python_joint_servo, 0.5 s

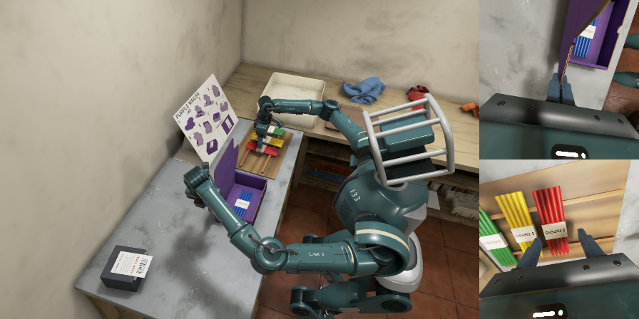R joints 90 54 -82 82 -91 98 28, 520 -348 863, 0 0 -100, 1 100 0, 70. L joints 97 27 -78 57 -77 97 -57, 588 156 946, -3 -32 -95, -100 2 2, 2. Torso joints 250. Base. Camera 297 771 1803, 21 -70 -69, -95 -31 3
right.servo_j([1.578, 0.945, -1.433, 1.430, -1.585, 1.712, 0.491])
right.gripper.move(0.070)
left.servo_j([1.686, 0.465, -1.357, 0.991, -1.336, 1.698, -0.997])
left.gripper.move(0.002)
torso.move(0.250)
base.move(0.000, 0.000, 0.000)

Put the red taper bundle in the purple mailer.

right.servo_j([1.568, 0.957, -1.435, 1.423, -1.595, 1.699, 0.522])
left.servo_j([1.685, 0.464, -1.357, 0.990, -1.335, 1.698, -0.998])
left.gripper.move(0.000)
